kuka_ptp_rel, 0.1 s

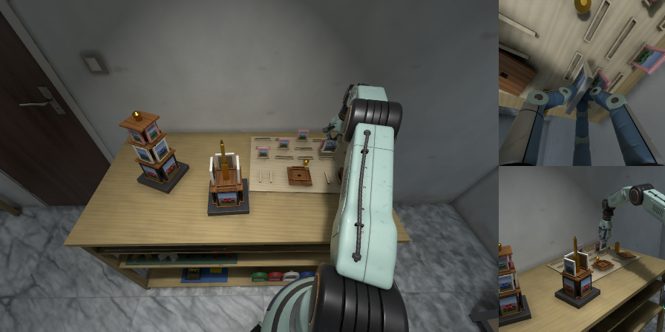R joints 54 62 49 8 56 -21, 437 -579 131, 15 -11 -98, 79 -58 18, 4, tips 0 -16 146, 6 3 146, -5 3 146. Torso joints 312. Base. Head -34 47. Camera 35 165 764, 56 -38 -74, -56 -83 0

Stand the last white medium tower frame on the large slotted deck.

PTP_REL {A1 -0.64, A2 -2.91, A3 4.60, A4 -0.01, A5 -1.76, A6 0.42}
GRIP(2.8)
